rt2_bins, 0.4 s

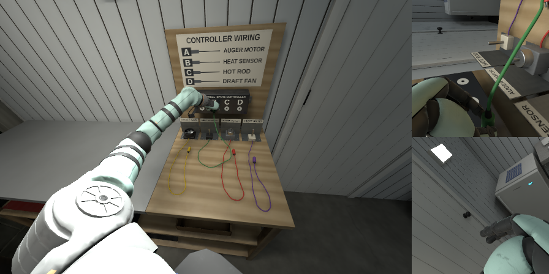R 422 -336 465, 82 56 -12, 52 -82 -25, 81, tips 13 -10 103, 18 89 104, 3 90 105. L 663 417 175, 60 35 -72, -50 87 0, 3, tips 14 -29 104, 14 -53 105, 5 -38 53. Base. Head 36 37. Camera 108 50 558, 60 47 -65, 58 -81 -5

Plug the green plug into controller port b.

0 128 128 128 128 128 128 0 128 128 128 128 128 128 128 128 128 131 130 128 128 128 128 255 129 119 124 129 137 124 128 128 128 128 128 128 128 128
